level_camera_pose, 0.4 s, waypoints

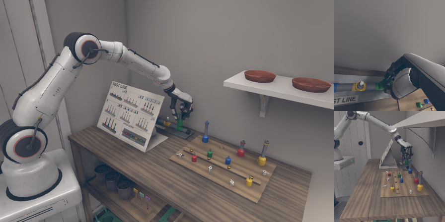R 85 530 1092, 0 100 -1, 92 0 39, 19, tips 21 45 177, 34 84 178, 8 86 177, -14 59 82, -31 58 75. Base. Camera 639, 1 41 91, 100 -2 0
R521633523500600499592500539019t500500500i500500500m500500500r500500500l500500500 B500500500

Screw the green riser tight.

R521632523500600500575500566023t501499500i500503500m501502501r500499507l501499506
